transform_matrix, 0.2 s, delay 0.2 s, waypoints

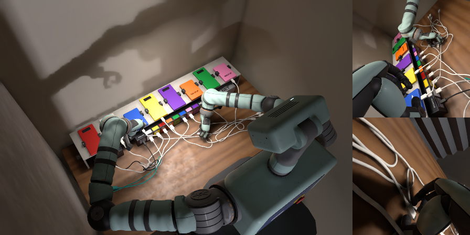R 427 -90 801, 15 25 -96, -85 53 1, 11, tips 14 23 91, 14 57 91, 5 37 62. L 472 229 1043, 9 2 -100, -26 97 -1, 9, tips 15 -24 90, 14 -55 92, 5 -36 62. Base. Camera -86 446 2074, 44 -32 -84, -56 -83 2
right matrix: -0.509 -0.847 0.150 0.427 -0.810 0.531 0.249 -0.090 -0.291 0.005 -0.957 0.801; gripper: 0.011; thumb: 0.014 0.023 0.091; index: 0.014 0.057 0.091; middle: 0.005 0.037 0.062
left matrix: -0.963 -0.255 0.087 0.472 -0.255 0.967 0.018 0.229 -0.089 -0.005 -0.996 1.043; gripper: 0.009; thumb: 0.015 -0.024 0.090; index: 0.014 -0.055 0.092; middle: 0.005 -0.036 0.062
base: 0.000 0.000 0.000

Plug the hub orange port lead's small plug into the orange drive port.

right matrix: -0.505 -0.849 0.156 0.422 -0.813 0.529 0.243 -0.087 -0.289 -0.004 -0.957 0.799; gripper: 0.023; thumb: 0.013 0.015 0.091; index: 0.012 0.064 0.092; middle: 0.005 0.037 0.063
left matrix: -0.964 -0.252 0.084 0.473 -0.251 0.968 0.022 0.228 -0.087 0.001 -0.996 1.043; gripper: 0.010; thumb: 0.015 -0.023 0.091; middle: 0.005 -0.036 0.063
